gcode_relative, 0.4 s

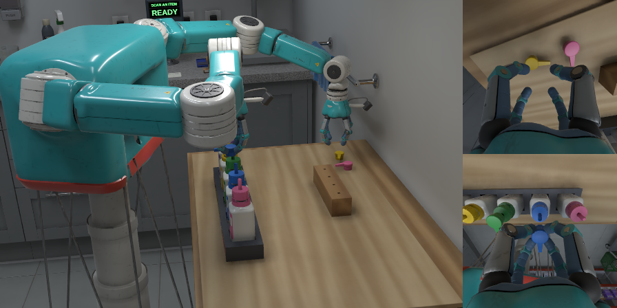R 324 -13 234, 1 1 -100, -48 -88 -1, 22, tips 0 -17 122, 18 0 123, 0 18 122, -18 0 122. L 541 446 82, 0 -1 -100, 70 -72 1, 46, tips 0 30 123, 30 0 123, 0 -30 123, -30 0 123. Base. Camera 609 -1228 730, -21 90 -38, 98 21 -5

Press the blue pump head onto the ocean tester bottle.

T1 G91 G1 X0.0 Y0.0 Z0.0 A0.0 B0.0 C0.0 S7.5
T2 G91 G1 X8.2 Y13.6 Z-9.8 A0.0 B0.1 C1.0 S45.8
